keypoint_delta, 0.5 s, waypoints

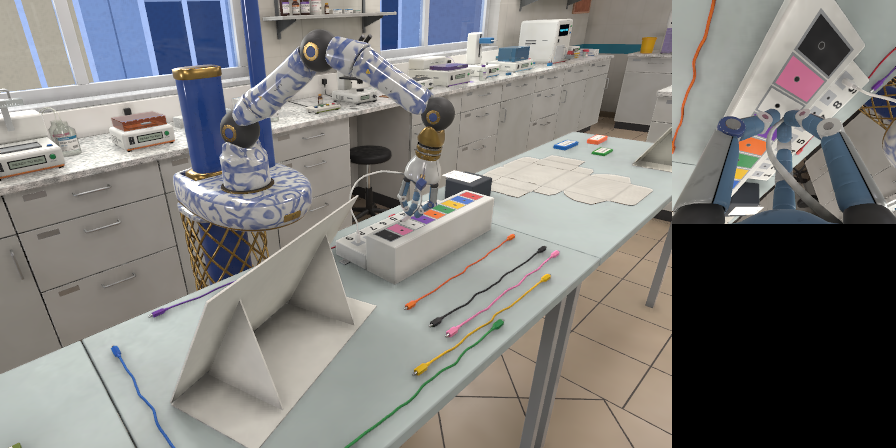R 178 447 1019, -17 98 11, -71 -20 68, 5, tips 0 -14 147, 8 4 146, -7 4 147. Base. Camera 593, -2 42 91, 100 4 0

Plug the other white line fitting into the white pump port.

R500478500498499503504501497t500501499i495501500m501498500
